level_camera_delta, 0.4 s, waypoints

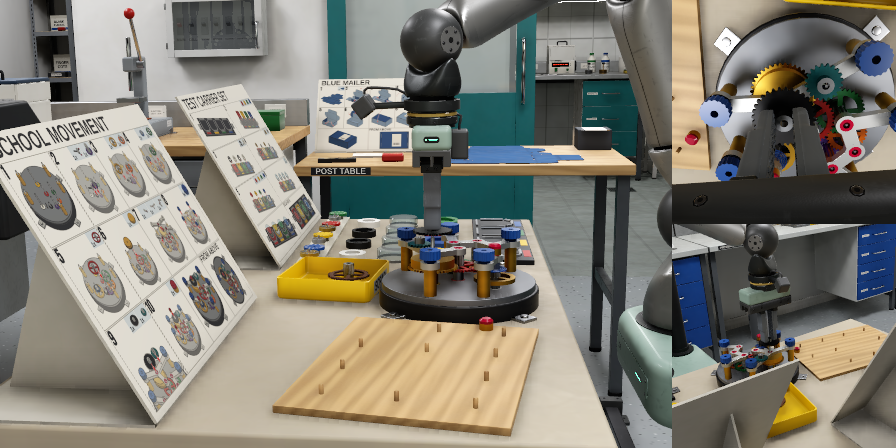R 118 221 1158, 0 100 0, 11 0 99, 13. Base. Camera 337, 0 19 98, 100 2 0

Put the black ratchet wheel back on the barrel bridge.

R500518500500500500488 B500500500
